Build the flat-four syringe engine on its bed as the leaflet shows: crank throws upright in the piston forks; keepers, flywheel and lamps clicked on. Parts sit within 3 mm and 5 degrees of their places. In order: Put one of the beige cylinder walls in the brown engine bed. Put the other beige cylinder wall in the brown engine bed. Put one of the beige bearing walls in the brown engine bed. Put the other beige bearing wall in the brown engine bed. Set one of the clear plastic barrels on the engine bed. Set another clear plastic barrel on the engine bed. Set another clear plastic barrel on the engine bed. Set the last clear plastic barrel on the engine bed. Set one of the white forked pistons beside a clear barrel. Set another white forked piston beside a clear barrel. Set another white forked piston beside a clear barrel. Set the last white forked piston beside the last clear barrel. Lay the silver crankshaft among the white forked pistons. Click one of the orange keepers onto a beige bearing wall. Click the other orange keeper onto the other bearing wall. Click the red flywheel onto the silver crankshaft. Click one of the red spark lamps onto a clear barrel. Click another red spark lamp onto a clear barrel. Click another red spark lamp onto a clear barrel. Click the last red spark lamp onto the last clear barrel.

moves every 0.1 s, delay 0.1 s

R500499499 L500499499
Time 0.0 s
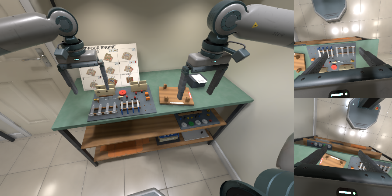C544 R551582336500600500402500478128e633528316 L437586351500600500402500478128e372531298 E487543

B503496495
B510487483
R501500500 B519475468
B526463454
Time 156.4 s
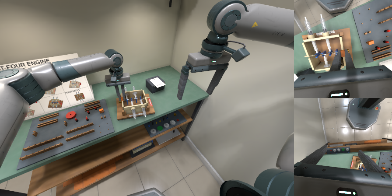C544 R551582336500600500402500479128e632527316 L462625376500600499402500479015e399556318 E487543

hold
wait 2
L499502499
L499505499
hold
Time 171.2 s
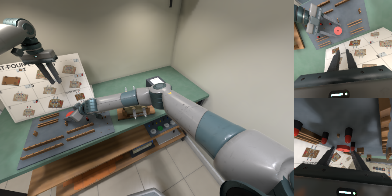C544 R381642360420554525470500404068e518585340 L372596382500600500402500478024e369541297 E487543

R502499499500500500460
R502499499500500500460
R501499499500500500460
R501499499500500500490
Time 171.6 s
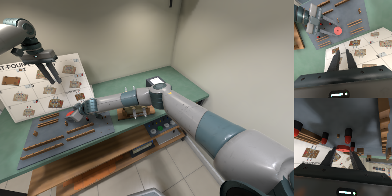C544 R381642360420555525470500404055e518585340 L372596382500600500402500478024e369541297 E487543

R501499499500500500490
R501499499500500500490
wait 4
R502488499
R504477499498501501500
R511466501495503501500
R520464502491505501500 L504498498501499500500
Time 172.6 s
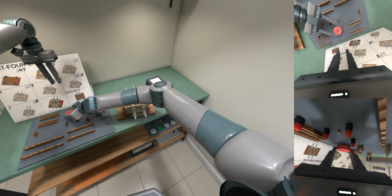C544 R382637360420555525470499405055e519583341 L372597382500600500402500478024e369541297 E487543

R530464504486508502500 L516497498501493498500
R538466505481511502500 L531497497501485497500
R548466508477515503500 L551497495500474494500
R556467509473517503500 L566498494500466492500e501504502
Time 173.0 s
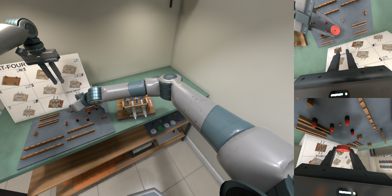C544 R392625362421557524460482410055e528577346 L378596381502600501405502468024e369542297 E487543

R565470510468520503500 L577500493499460490500e503504504
R571471512465523503500 L581503492498458490500e505505506
R575474513463526502500 L581507492496458489500e508509509
R577477513463527502500 L578510493496460489514e509511510
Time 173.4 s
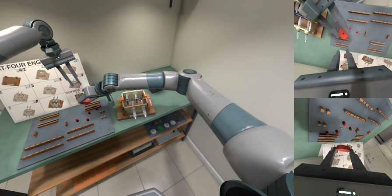C544 R414615366425562521441450437055e547574350 L404597379512599503432510428024e368543297 E487543

R578480513463528502500 L572514493495463489500e510512511
R579483513463529502500 L566516494495466490500
R579486513463530501500 L560519494495469490500
R579489514463531501500 L554521495495473491500
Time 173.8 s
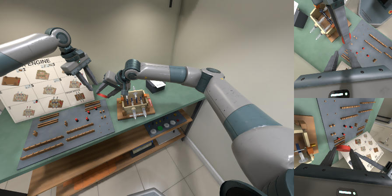C544 R441608370429568517430430488055e570573350 L428602377522598505471511405038e371546299 E487543

R579492514463532500500e557493488 L547524495495476492500
R578495514463533499500 L542526496495478493500
R577498514465533499500 L536528496495481494500
R574501513466533499500 L531529496496485495500e509517508
